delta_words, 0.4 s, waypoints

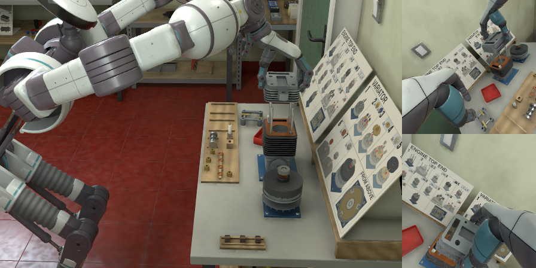R 230 598 1351, -1 100 -1, 100 1 -6, 94, tips 21 1 154, 29 115 155, 5 116 154. L 124 611 1665, 0 100 0, -92 0 40, 11, tips 21 -36 153, 23 -80 155, 9 -54 93. Base. Camera 896, -1 49 87, 100 1 0

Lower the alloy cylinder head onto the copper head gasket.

R right 7 down 12 away 7 tipright 1 close 15t501532499i500478500m500489499 L left 2 up 1 tipaway 0t499500500i499500500m500500500 B500500500
